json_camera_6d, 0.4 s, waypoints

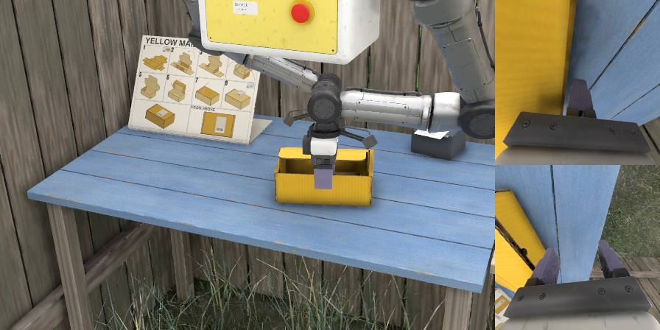R 173 25 1593, 4 91 41, -18 41 -89, 66. L 212 -37 1896, 5 90 43, 18 -43 88, 0. Base. Camera 871, -5 -90 -44
{"right": {"position": [0.173, 0.025, 1.593], "rotation": [0.983, 0.035, -0.182, -0.180, 0.409, -0.894], "gripper": 0.066}, "left": {"position": [0.212, -0.037, 1.896], "rotation": [-0.983, -0.033, 0.181, 0.178, -0.435, 0.883], "gripper": 0.000}, "base": [0.000, 0.000, 0.000]}

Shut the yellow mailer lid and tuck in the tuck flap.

{"right": {"position": [0.177, 0.000, 1.611], "rotation": [0.983, 0.038, -0.180, -0.183, 0.311, -0.933], "gripper": 0.066}, "left": {"position": [0.208, -0.034, 1.888], "rotation": [-0.983, -0.034, 0.181, 0.177, -0.435, 0.883], "gripper": 0.000}, "base": [0.000, 0.000, 0.000]}
